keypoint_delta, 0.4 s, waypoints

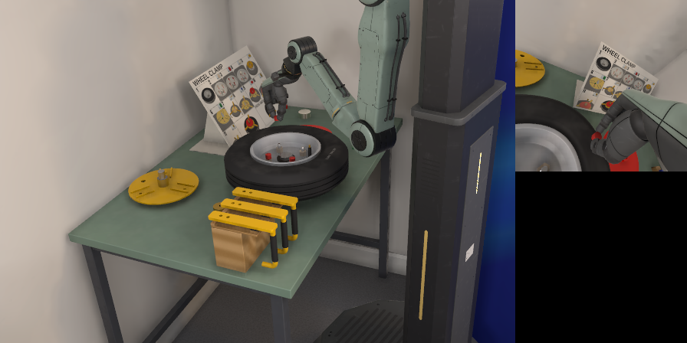R 1 731 1740, 0 100 0, -59 1 81, 5, tips 20 38 148, 21 70 151, 8 54 75, -13 52 67. Base. Camera 1647, -4 47 88, 100 8 0

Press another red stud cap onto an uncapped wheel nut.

R502498498496500505502500497t501511497i502488496m500500500r500500500 B414499511
